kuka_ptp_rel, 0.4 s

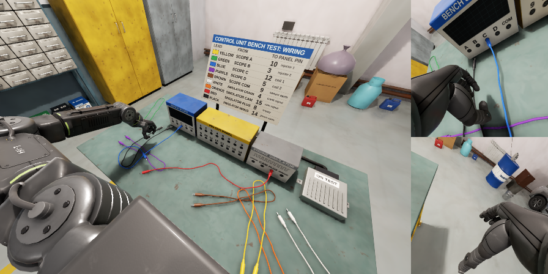R joints 38 113 -58 125 60 -42 69, 381 -486 187, 2 5 -100, 87 -50 0, 81, tips 13 -10 103, 18 89 104, 3 90 105, -11 90 102, -24 88 86. L joints 100 100 -121 93 85 -42 13, 380 569 76, -16 -11 -98, -95 -27 18, 12, tips 14 -22 91, 14 -57 92, 6 -37 63, -8 -34 56, -18 -33 50. Torso joints 733. Base. Head 35 46. Camera 117 46 604, 57 40 -72, 57 -82 0

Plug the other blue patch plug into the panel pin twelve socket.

R: PTP_REL {A1 -0.03, A2 -0.12, A3 -0.14, A4 -0.06, A5 -0.23, A6 0.06, A7 0.13}
L: PTP_REL {A1 1.55, A2 -1.41, A3 -10.39, A4 -9.82, A5 41.27, A6 3.78, A7 -60.24}
SET_torso({t1 1.0})
